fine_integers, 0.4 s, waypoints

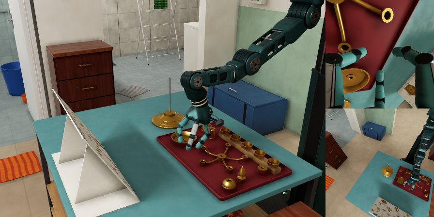R 600 272 58, 31 16 -94, 92 21 34, 59, tips 0 -38 152, 33 19 152, -33 19 152. Base. Camera 809 1338 677, -9 -91 -40, -99 11 -1
59959,27238,5833,18190,23248,4874,5935,0,-3835,15240,3286,1897,15244,-3259,1882,15234,0,0,0

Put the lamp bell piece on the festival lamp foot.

61534,24980,6791,10372,26925,3820,5976,0,-3820,15248,3316,1930,15251,-3219,1843,15248,4,0,0
